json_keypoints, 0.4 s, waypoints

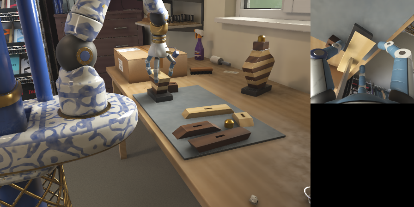R 404 285 130, 1 16 -99, -100 1 -1, 87, tips 0 -55 147, 44 25 147, -43 25 147. Base. Camera 28 -791 431, 29 89 -36, 94 -33 -4
{"arm": {"points": [402.3, 265.5, 248.3, 457.6, 284.8, 130.6, 350.3, 285.4, 129.2], "thumb": [0.0, -54.5, 146.7], "index": [43.6, 25.2, 146.7], "middle": [-43.4, 25.2, 146.8]}, "base": [0.0, 0.0, 0.000]}

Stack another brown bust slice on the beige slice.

{"arm": {"points": [400.3, 183.7, 256.4, 455.0, 202.8, 138.8, 349.0, 203.8, 137.4], "thumb": [0.0, -51.3, 146.7], "index": [44.1, 25.3, 146.7], "middle": [-43.8, 25.4, 146.8]}, "base": [0.0, -0.2, 0.000]}
